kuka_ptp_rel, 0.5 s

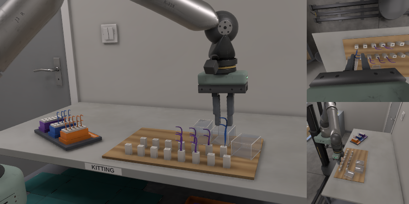R joints 39 40 -23 82 15 60 115, 394 -486 130, 0 -4 -100, -2 100 -4, 19. Torso joints 521. Base. Camera -343 -639 359, 88 41 -23, 41 -91 -5

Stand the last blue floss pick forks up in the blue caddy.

PTP_REL {A1 -6.20, A2 -14.41, A3 4.36, A4 13.40, A5 -6.63, A6 -0.30, A7 -17.70}
GRIP(16.7)
